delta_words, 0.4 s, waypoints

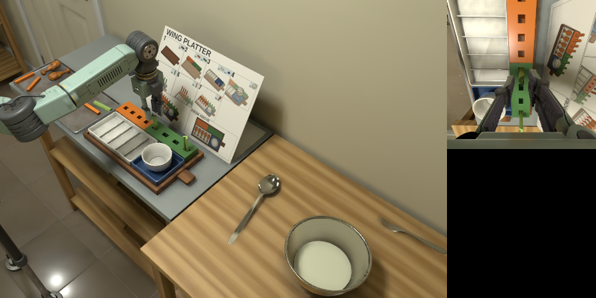R -225 918 1007, 0 100 0, 66 0 75, 27. Base. Camera 1035, 0 74 68, 100 0 0

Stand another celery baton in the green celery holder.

R down 20 cw 1 B500500500
